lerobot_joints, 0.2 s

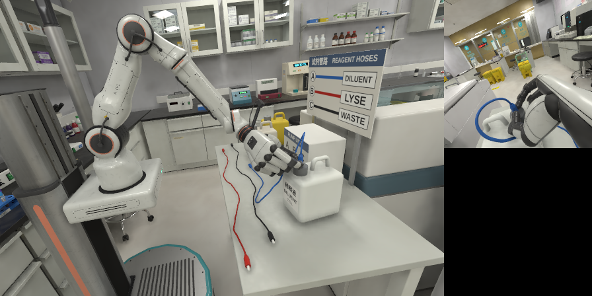R joints 1 25 120 100 -66 44, 673 -217 182, 77 -33 -55, -35 -93 7, 0, tips 28 50 155, 29 80 156, 9 64 89, -14 62 79, -31 60 72. Torso joints 519. Base. Camera 370 -725 495, 11 92 -38, 98 -17 -11
{"j1.pos": 0.7, "j2.pos": 24.9, "j3.pos": 120.1, "j4.pos": 100.5, "j5.pos": -65.5, "j6.pos": 44.4, "grip.pos": 0, "thumb_x.pos": 27.7, "thumb_y.pos": 50.1, "thumb_z.pos": 154.7, "index_x.pos": 29.3, "index_y.pos": 79.8, "index_z.pos": 156.4, "middle_x.pos": 9.3, "middle_y.pos": 63.8, "middle_z.pos": 89.1, "ring_x.pos": -14.2, "ring_y.pos": 61.6, "ring_z.pos": 78.9, "little_x.pos": -31.2, "little_y.pos": 59.6, "little_z.pos": 72.0, "t1.pos": 519.3, "forward.pos": 0.0, "left.pos": 0.0, "turn_left.pos": 0.0}

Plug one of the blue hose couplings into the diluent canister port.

{"j1.pos": 0.7, "j2.pos": 24.9, "j3.pos": 120.0, "j4.pos": 100.5, "j5.pos": -65.6, "j6.pos": 44.4, "grip.pos": 0, "thumb_x.pos": 27.2, "thumb_y.pos": 71.8, "thumb_z.pos": 143.8, "index_x.pos": 29.5, "index_y.pos": 61.4, "index_z.pos": 145.5, "middle_x.pos": 9.4, "middle_y.pos": 63.8, "middle_z.pos": 89.2, "ring_x.pos": -14.5, "ring_y.pos": 61.1, "ring_z.pos": 78.6, "little_x.pos": -30.5, "little_y.pos": 59.6, "little_z.pos": 72.2, "t1.pos": 518.8, "forward.pos": 0.1, "left.pos": -0.1, "turn_left.pos": 0.0}
